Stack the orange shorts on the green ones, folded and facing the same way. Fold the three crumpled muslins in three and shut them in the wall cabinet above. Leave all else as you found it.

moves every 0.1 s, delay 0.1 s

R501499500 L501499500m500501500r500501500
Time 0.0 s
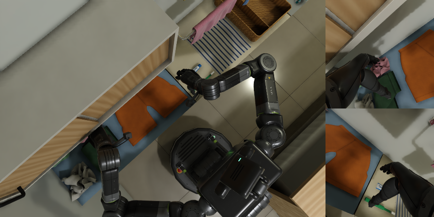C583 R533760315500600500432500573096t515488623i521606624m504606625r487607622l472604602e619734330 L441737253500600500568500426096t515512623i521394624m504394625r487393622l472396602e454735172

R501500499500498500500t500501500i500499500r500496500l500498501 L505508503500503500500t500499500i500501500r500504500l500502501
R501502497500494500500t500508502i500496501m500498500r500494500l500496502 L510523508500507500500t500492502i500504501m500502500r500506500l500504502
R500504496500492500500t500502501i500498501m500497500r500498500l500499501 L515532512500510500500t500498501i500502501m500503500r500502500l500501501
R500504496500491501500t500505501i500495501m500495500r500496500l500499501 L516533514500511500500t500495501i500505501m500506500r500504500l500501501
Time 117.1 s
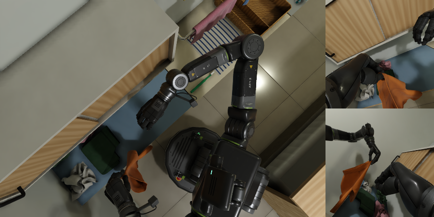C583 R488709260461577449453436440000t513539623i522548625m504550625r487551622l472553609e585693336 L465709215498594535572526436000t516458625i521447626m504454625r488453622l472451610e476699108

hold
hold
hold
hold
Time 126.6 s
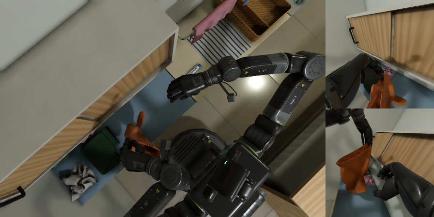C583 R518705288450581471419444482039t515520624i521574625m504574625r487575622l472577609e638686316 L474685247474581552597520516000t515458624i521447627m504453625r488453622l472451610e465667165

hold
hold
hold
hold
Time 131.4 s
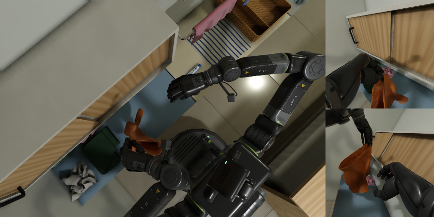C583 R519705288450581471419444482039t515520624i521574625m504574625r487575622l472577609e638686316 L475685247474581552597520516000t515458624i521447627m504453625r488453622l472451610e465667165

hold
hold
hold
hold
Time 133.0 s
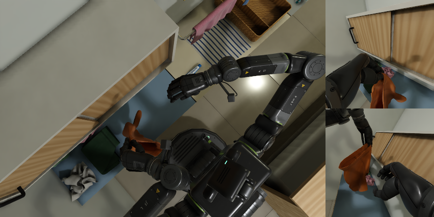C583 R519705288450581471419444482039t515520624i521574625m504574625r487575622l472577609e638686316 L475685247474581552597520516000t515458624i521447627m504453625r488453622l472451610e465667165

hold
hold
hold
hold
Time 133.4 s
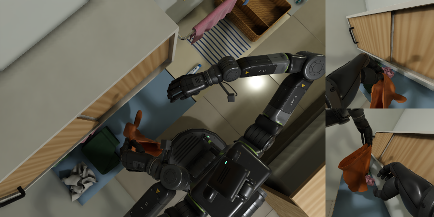C583 R519705288450581471419444482039t515520624i521574625m504574625r487575622l472577609e638686316 L475685247474581552597520516000t515458624i521447627m504453625r488453622l472451610e465667165

hold
hold
hold
hold
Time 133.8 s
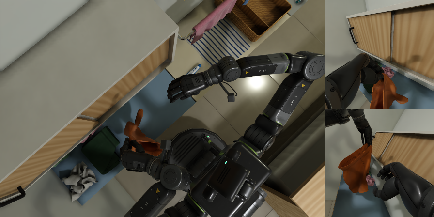C583 R519705288450581471419444482039t515520624i521574625m504574625r487575622l472577609e638686316 L475685247474581552597520516000t515458624i521447627m504453625r488453622l472451610e465667165

hold
hold
hold
hold
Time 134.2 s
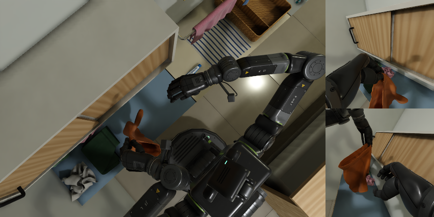C583 R519705288450581471419444482039t515520624i521574625m504574625r487575622l472577609e638686316 L475685247474581552597520516000t515458624i521447627m504453625r488453622l472451610e465667165

hold
hold
hold
hold
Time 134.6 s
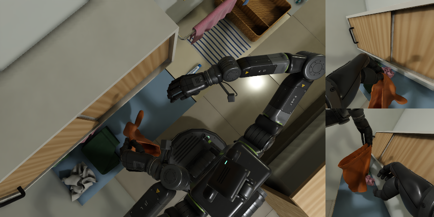C583 R519705288450581471419444482039t515520624i521574625m504574625r487575622l472577609e638686316 L475685247474581552597520516000t515458624i521447627m504453625r488453622l472451610e465667165

hold
hold
hold
hold
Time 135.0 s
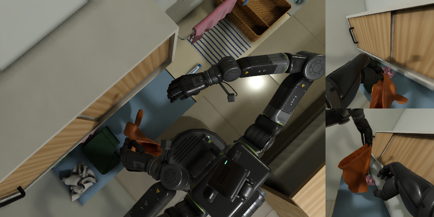C583 R519705288450581471419444482039t515520624i521574625m504574625r487575622l472577609e638686316 L475685247474581552597520516000t515458624i521447627m504453625r488453622l472451610e465667165

hold
hold
hold
hold
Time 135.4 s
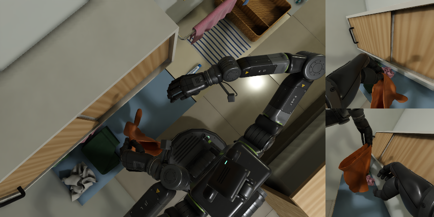C583 R519705288450581471419444482039t515520624i521574625m504574625r487575622l472577609e638686316 L475685247474581552597520516000t515458624i521447627m504453625r488453622l472451610e465667165

hold
hold
hold
hold
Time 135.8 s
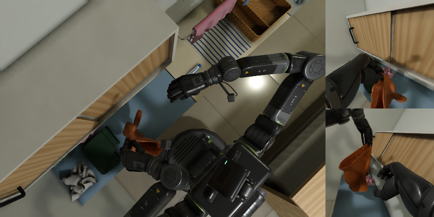C583 R519705288450581471419444482039t515520624i521574625m504574625r487575622l472577609e638686316 L475685247474581552597520516000t515458624i521447627m504453625r488453622l472451610e465667165

hold
hold
hold
hold
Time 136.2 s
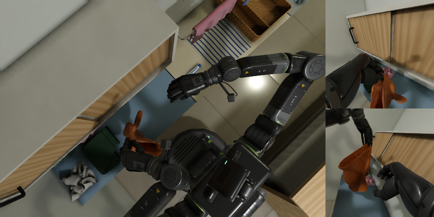C583 R519705288450581471419444482039t515520624i521574625m504574625r487575622l472577609e638686316 L475685247474581552597520516000t515458624i521447627m504453625r488453622l472451610e465667165

hold
hold
hold
hold
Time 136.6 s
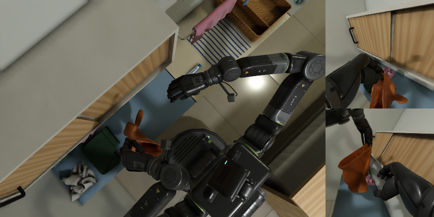C583 R519705288450581471419444482039t515520624i521574625m504574625r487575622l472577609e638686316 L475685247474581552597520516000t515458624i521447627m504453625r488453622l472451610e465667165

hold
hold
hold
hold
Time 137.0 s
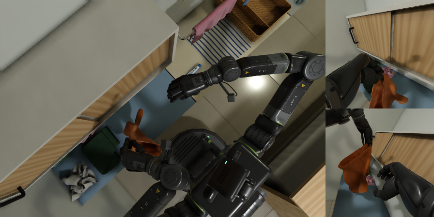C583 R519705288450581471419444482039t515520624i521574625m504574625r487575622l472577609e638686316 L475685247474581552597520516000t515458624i521447627m504453625r488453622l472451610e465667165

L500499500
L499499501 B498500500
L497499502 B496500500
L497499502 B494500500
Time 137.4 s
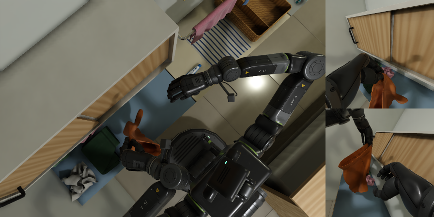C583 R519705288450581471419444482039t515520624i521574625m504574625r487575622l472577609e638686315 L474685247474581552597520516000t515458624i521447627m504453625r488453622l472451610e465667165

L496498503 B493501500
L495499505 B491501500
L493499506 B489500500
L492499507 B488500500
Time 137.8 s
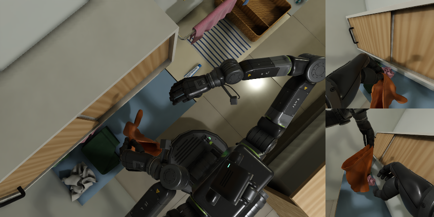C583 R521705285450581471419444482039t515520624i521574625m504574625r487575622l472577609e640686313 L474685247474581552597520516000t515458624i521447627m504453625r488453622l472451610e466668164

L492499509 B487501500
L491499509 B486501500
L490499509 B485500500
L490499509 B484500500
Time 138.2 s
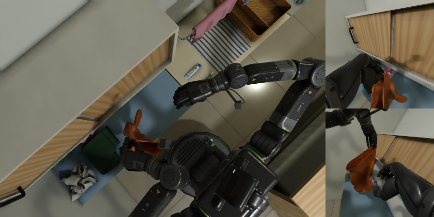C583 R524705282450581471419444482039t515520624i521574625m504574625r487575622l472577609e644686309 L474685247474581552597520516000t515458624i521447627m504453625r488453622l472451610e469669162

L490498511 B484501500
L490499510 B483501500
L489499510e500500505 B483501500
L489499510e501499505 B484501500
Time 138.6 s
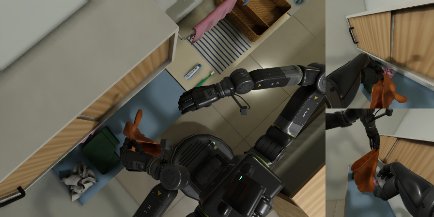C583 R530705276450581471419444482039t515520624i521574625m504574625r487575622l472577609e649686304 L474685247475581552597520516000t515458624i521447627m504453625r488453622l472451610e473670160

L490497510 B485501500
L490499510 B485500500
L490500509 B485500500
L491499508 B486500500
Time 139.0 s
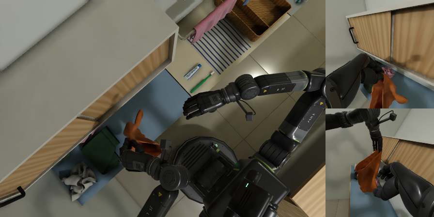C583 R534705271450581471419444482039t515520624i521574625m504574625r487575622l472577609e653686299 L474685247475581552597520516000t515458624i521447627m504453625r488453622l472451610e477670157

L493498507 B488501500
L493498506 B489501500
L493499505 B491500500
L495500504 B493500500
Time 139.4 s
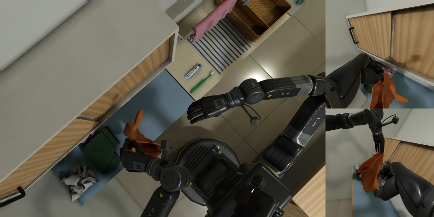C583 R538705267450581471419444482039t515520624i521574625m504574625r487575622l472577609e657686295 L474685246474581552597520516000t515458624i521447627m504453625r488453622l472451610e480671155

L497499504 B494500500
B496500500
L499498500
hold
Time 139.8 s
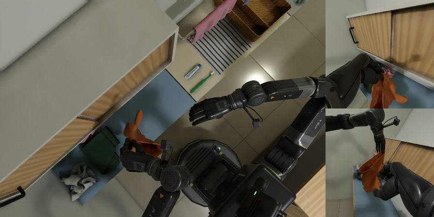C583 R539705266450581471419444482039t515520624i521574625m504574625r487575622l472577609e659686293 L475685246474581552597520516000t515458624i521447627m504453625r488453622l472451610e482671155

hold
hold
hold
hold
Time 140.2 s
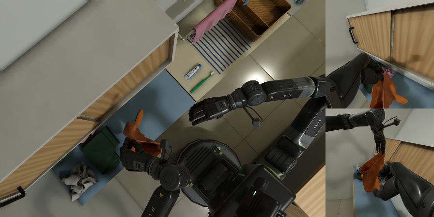C583 R539705266450581471419444482039t515520624i521574625m504574625r487575622l472577609e659686293 L474685247474581552597520516000t515458624i521447627m504453625r488453622l472451610e482671155

Re499504502
Re498510506
Re497514508
Re497515508
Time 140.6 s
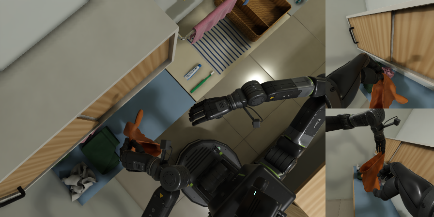C583 R539705266450581471419444482039t515520624i521574625m504574625r487575622l472577609e659688294 L474685247474581552597520516000t515458624i521447627m504453625r488453622l472451610e482671155

Re497516508
Re496518509
Re495516508
Re496515507
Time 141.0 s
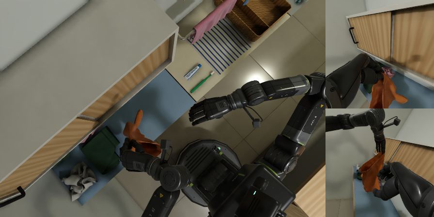C583 R539705266450581471419444482039t515520624i521574625m504574625r487575622l472577609e657695298 L474685247474581552597520516000t515458624i521447627m504453625r488453622l472451610e482671155

hold
hold
hold
hold
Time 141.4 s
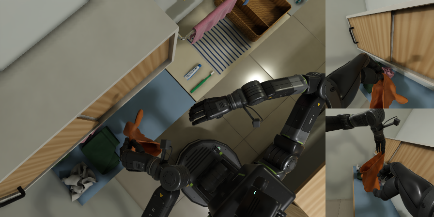C583 R539705266450581471419444482039t515520624i521574625m504574625r487575622l472577609e656699300 L474685247474581552597520516000t515458624i521447627m504453625r488453622l472451610e482671155

hold
hold
hold
hold
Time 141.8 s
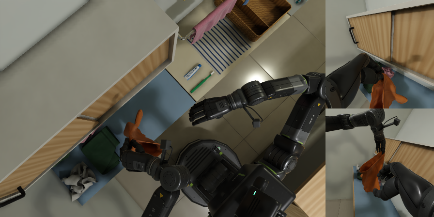C583 R539705266450581471419444482039t515520624i521574625m504574625r487575622l472577609e656699300 L474685247474581552597520516000t515458624i521447627m504453625r488453622l472451610e482671155

hold
hold
hold
hold
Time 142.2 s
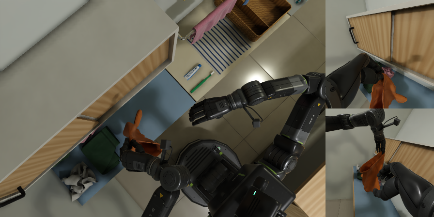C583 R539705266450581471419444482039t515520624i521574625m504574625r487575622l472577609e656699299 L474685247474581552597520516000t515458624i521447627m504453625r488453622l472451610e482671155

hold
hold
hold
hold
hold
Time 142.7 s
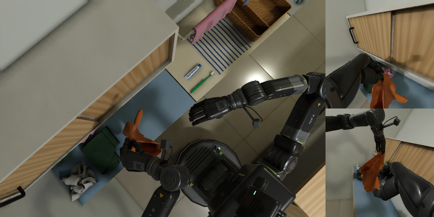C583 R539705266450581471419444482039t515520624i521574625m504574625r487575622l472577609e656699299 L474685247474581552597520516000t515458624i521447627m504453625r488453622l472451610e482671155

hold
hold
hold
hold
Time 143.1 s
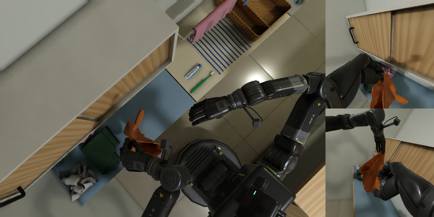C583 R539705266450581471419444482039t515520624i521574625m504574625r487575622l472577609e656699299 L474685247474581552597520516000t515458624i521447627m504453625r488453622l472451610e482671155

hold
hold
hold
hold
hold
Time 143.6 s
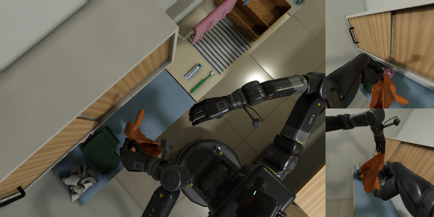C583 R539705266450581471419444482039t515520624i521574625m504574625r487575622l472577609e656699299 L474685247474581552597520516000t515458624i521447627m504453625r488453622l472451610e482671155

hold
hold
hold
hold
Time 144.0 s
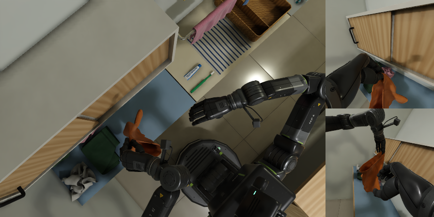C583 R539705266450581471419444482039t515520624i521574625m504574625r487575622l472577609e656699299 L474685247474581552597520516000t515458624i521447627m504453625r488453622l472451610e482671155

hold
hold
hold
R498502499495502505500t500499500i500501500m500501500r501501500l500501500
R495505500491504510500t500498500i500502500m500502500r501502500l500502500e508509499
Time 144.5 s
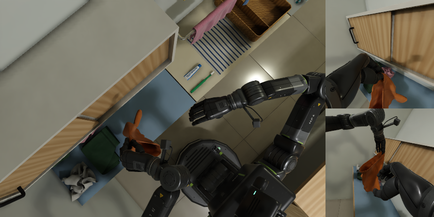C583 R539705266449581470420443482039t515520624i521574625m504574625r487575622l472577609e656699299 L474685247474581552597520516000t515458624i521447627m504453625r488453622l472451610e482671155

R495505501490505512500r500502500e510508498
R496502500490505512500t500497500i500502500m500502500r500502500l500502500e508509499
R497501500491506512500e507512500
R497499500492506513500i500502500m500502500r500502500l500502500
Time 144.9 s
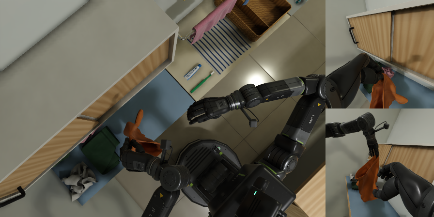C583 R536706266434566464430429498044t515517624i521576625m504577625r488577622l472579609e660703299 L475685247474581553597520516000t515458624i521447627m504453625r488453622l472451610e482671155

R496496501493507514500m500501500l500501500
R495493502493508514500t500498500i500502500m500502500r500502500l500502500e499508502
R494492503494509513500m500501500l500501500e496506503
R493494506496511510500t500498500i500502500m500502500r500502500l500502500e494501503
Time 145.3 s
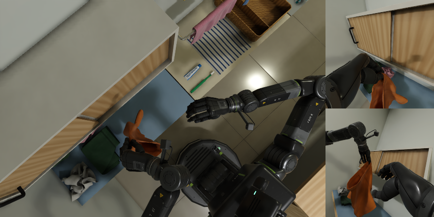C583 R534704268419547466447416513048t515515624i521578625m504579625r488579622l472581609e661707299 L474685247474581552597520516000t515458624i521447627m504453625r488453622l472451610e482671155

R493494503502511505500r500501500e493489501
R493496498508510500500t500498500i500502500m500502500r500502500e492476498
R495495493512507497500r500501500l500501500
R496492489514504495500t501498500i500502500r500502500l500502500
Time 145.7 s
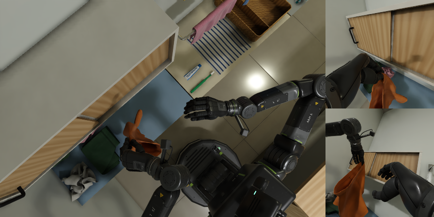C583 R531702270412543479454413517051t514514624i521580625m504580625r488580622l472583609e658703300 L475685247474581552597520516000t515458624i521447627m504453625r488453622l472451610e482671155

R498492486515502494500m500501500
R499493484516501494500t500498500i500502500m500502500r500502500e496471490
R499496484516500494500e496475491
R499498484516498494500t500498500m500502500r500502500l500501500e495476490
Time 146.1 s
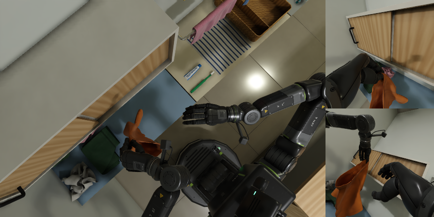C583 R530700264416554494447416498056t515512624i521582625m504582625r488583622l472585609e656690296 L474685247474581552597520516000t515458624i521447627m504453625r488453622l472451610e482671155

R499500485516498494500r500501500e495478490
R498501486516498495500t500498500i500502500m500502500r500502500l500502500e494480491
R498501487516497496500r500501500e494481491
R498500487516496496500t500498500i499502500r500502500l501502500e494482490
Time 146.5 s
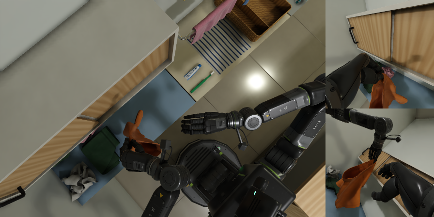C583 R529701259420560505440423477059t515510624i522584625m504584625r488585622l472587609e654680292 L474685247474581552597520516000t515458624i521447627m504453625r488453622l472451610e482671155

R498499486516496496500e494482490
R498499485516495497500t500498500i500502500m500502500r500502500l500501500e493483490
R498498485516494497500e493483490
R498499484515494497500t500498500i500502500m500502500r500502500l500501500e493483489
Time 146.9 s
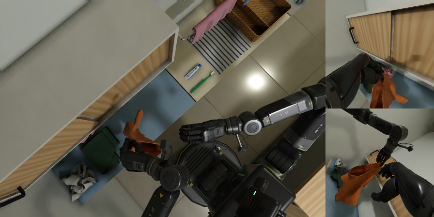C583 R528701254423562514439435456063t515508624i521586625m504586625r487586622l472588609e651673288 L474685247474581552597520516000t515458624i521447627m504453625r488453622l472451610e482671155

R498499484515493497500r500501500e492483488
R497500483515493497500t500498500i500502500m500502500r500502500l500502499e491484488
R497500483514493497500i500501500r500501500e490485488
R496501484513493497500t500498500i500502500m500502500r500502500e490487490
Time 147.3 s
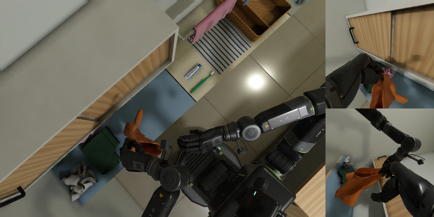C583 R526701248424562521441450437067t515506624i521588625m504588625r487588622l473589609e648665283 L474685247474581552597520516000t515458624i521447627m504453625r488453622l472451610e482671155

R496501487513493496500i500501500r500501500e488488492
R495502488512494495500e487489492
R494502490511495495500t500499500i500501500m500501500r500501500l499505499e486489492
R493503491509495495500e487491492
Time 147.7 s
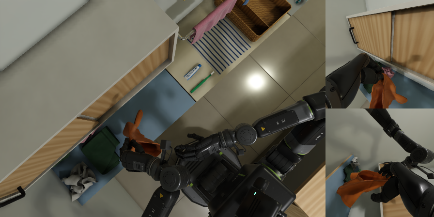C583 R524702242426563525445466424069t515505624i521589625m504589625r487589622l473588610e643660279 L474685247474581553597520516000t515458624i521447627m504453625r488453622l472451610e482671155

R493501493508496496500e487493494
R493503493509496495500t500498500i500501500m500501500r500501500l500502499e484499502
R491504491511494493500
R490506489511492490500t500498500i500502500m500502500r500502500
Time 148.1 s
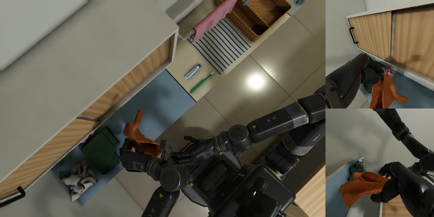C583 R521704240429565529448481417072t515503624i521590625m504590625r487591622l472592608e636657277 L474685247474581553597520516000t515458624i521447627m504453625r488453622l472451610e482671155

R489507489510492489500l500501500
R491506490508493491500
R496502493505496495500
hold
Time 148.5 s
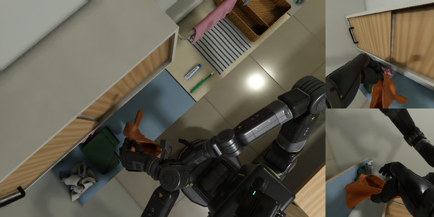C583 R516707236436570531456499410074t515502624i521592625m503592625r487592622l472594608e623662283 L474685247474581552597520516000t515458624i521447627m504453625r488453622l472451610e482671155

hold
hold
hold
hold
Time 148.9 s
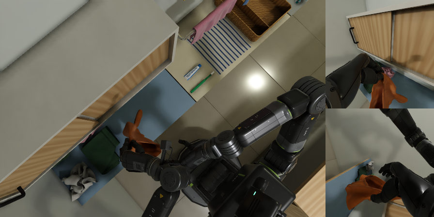C583 R517707235436570531456500410074t515502624i521592625m503592625r487592622l472594608e622662283 L474685247474581553597520516000t515458624i521447627m504453625r488453622l472451610e482671155

hold
R501499500
hold
hold
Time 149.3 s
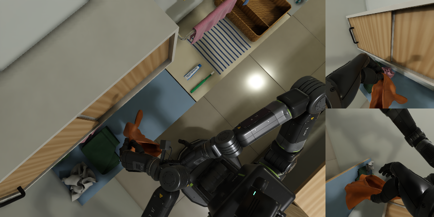C583 R517707235436570531456500410074t515502624i521592625m503592625r487592622l472594608e622662283 L474685247474581553597520516000t515458624i521447627m504453625r488453622l472451610e482671155

hold
hold
hold
hold
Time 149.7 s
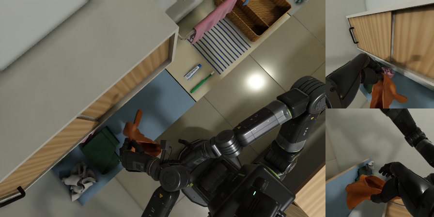C583 R517707236436570531456500410074t515502624i521592625m503592625r487592622l472594608e622662283 L474685247474581553597520516000t515458624i521447627m504453625r488453622l472451610e482671155

hold
hold
hold
hold
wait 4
